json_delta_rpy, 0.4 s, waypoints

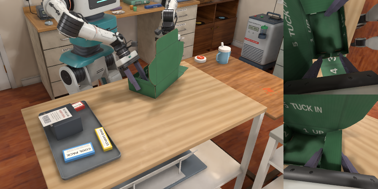R 465 -98 41, 58 5 -81, 6 -100 -2, 68. L 471 127 81, 1 -1 -100, -100 -4 -1, 73. Base. Camera 1142 -990 695, -51 67 -54, 80 60 -1

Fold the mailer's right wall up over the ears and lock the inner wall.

{"right": {"position": {"x": 0.7, "y": 0.9, "z": 20.0}, "rotation": {"roll": -0.8, "pitch": 0.6, "yaw": -0.6}, "grip": 0.55}, "left": {"position": {"x": -1.6, "y": 2.4, "z": -10.7}, "rotation": {"roll": 0.2, "pitch": 0.4, "yaw": -0.1}}}
